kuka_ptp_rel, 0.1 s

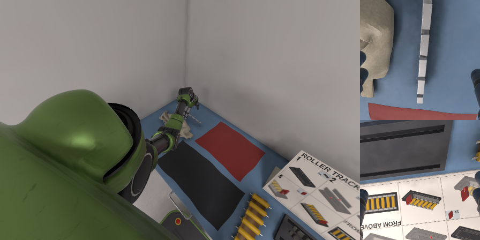R joints 13 -21 137 -34 -84 -93, 408 -341 942, 50 0 -87, 8 100 4, 126, tips 0 -75 146, 12 74 147, -12 74 147. L joints 27 37 60 22 -64 144, 689 489 894, 0 0 -100, 100 -8 0, 126, tips 0 74 146, 12 -73 147, -12 -73 147. Torso joints 642. Base. Head 43 49. Camera 90 54 1645, 48 45 -75, 68 -73 0

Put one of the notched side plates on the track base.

L: PTP_REL {A1 0.08, A2 0.09, A3 -0.28, A4 0.09, A5 0.15, A6 -0.17}
L: GRIP(109.7)
L: SET_thumb({thumb_x 0.0, thumb_y -1.1, thumb_z -0.3})
L: SET_index({index_x 0.0, index_y 1.4, index_z -0.3})
L: SET_middle({middle_x 0.0, middle_y 1.4, middle_z -0.4})
